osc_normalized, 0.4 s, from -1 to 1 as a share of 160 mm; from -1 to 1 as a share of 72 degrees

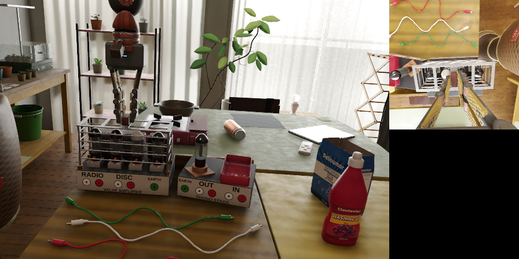R 426 224 209, 0 0 -100, -95 -31 0, 17. Base. Camera 863 -489 445, -31 90 -31, 94 35 6

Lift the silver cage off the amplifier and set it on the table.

[0.006, -0.011, 0.310, 0.000, 0.000, 0.000, 1.00, 0.000, 0.000, 0.000]
